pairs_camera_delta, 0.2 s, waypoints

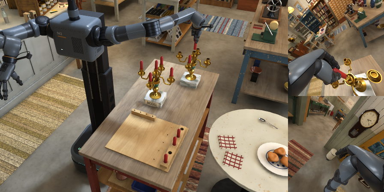R -648 -29 1272, 0 77 63, -36 59 -72, 96, tips 17 -13 122, 29 106 123, 6 107 125, -18 107 121. L 367 -388 1803, 0 78 63, -13 63 -77, 11, tips 17 -33 123, 25 -59 125, 6 -61 124, -13 -42 57. Base. Camera 1205, 0 -78 -63

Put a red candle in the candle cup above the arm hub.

R: position x=+0 y=+1 z=+0 thumb thumb_x=+0 thumb_y=+0 thumb_z=+0 | L: position x=+0 y=+8 z=+7 rotation rx=+0.1 ry=+0.0 rz=-0.1 grip=-11 thumb thumb_x=+1 thumb_y=-12 thumb_z=-3 index index_x=-1 index_y=+7 index_z=-2 middle middle_x=+0 middle_y=+6 middle_z=-2 ring ring_x=+0 ring_y=+0 ring_z=+0 | base forward=+0 left=+0 turn_left=+0.0
